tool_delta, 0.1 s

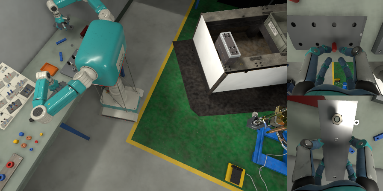R -735 1159 1185, 1 100 0, -84 1 -55, 53, tips 0 -34 122, 34 0 122, 0 32 122, -31 0 122. L -688 1205 575, 1 100 1, -37 -1 93, 28, tips 0 21 123, 20 0 123, 0 -20 123, -20 0 123. Base. Camera 1298, -1 92 40, 100 1 0

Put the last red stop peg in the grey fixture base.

R500500500500500500485t500505499i494497499m503499500r502497500 L500498510500500500494t500497499i498500499m500502499r502500499
